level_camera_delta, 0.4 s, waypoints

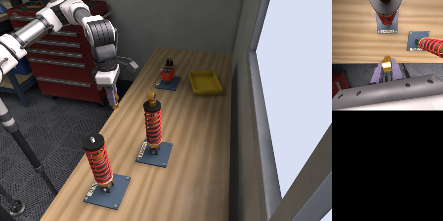R -179 435 592, 0 100 1, -2 1 -100, 21. Base. Camera 678, 0 63 77, 100 0 0

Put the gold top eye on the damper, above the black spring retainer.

R479458391500555500480 B500500500
